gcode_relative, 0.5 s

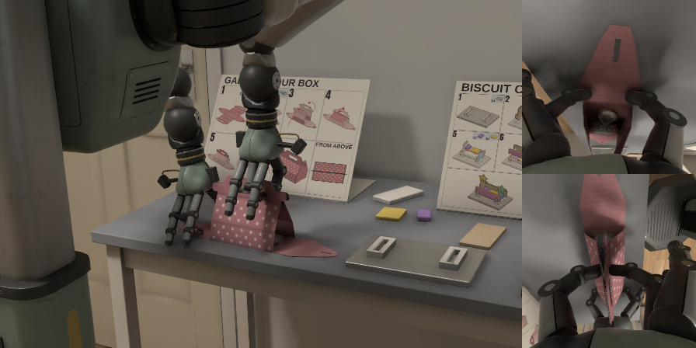R 446 -108 852, 1 0 -100, -99 12 -1, 8, tips 0 -19 127, 23 87 141, 0 7 128, -23 90 139. L 469 37 763, -2 -21 -98, 100 -10 0, 44, tips 0 32 129, 23 -103 128, 0 -30 130, -23 -103 129. Base. Camera -686 -665 1261, 86 43 -27, 44 -90 -4

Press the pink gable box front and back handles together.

T1 G91 G1 X0.0 Y0.0 Z0.0 A0.0 B0.0 C0.0 S0.0
T1 M100 (thumb) 0.0 7.2 -1.7
T1 M100 (index) 0.0 -5.7 2.9
T1 M100 (middle) 0.0 -7.4 -2.5
T1 M100 (ring) 0.0 -9.0 4.8
T2 G91 G1 X0.0 Y0.0 Z0.0 A0.0 B0.0 C0.0 S52.5
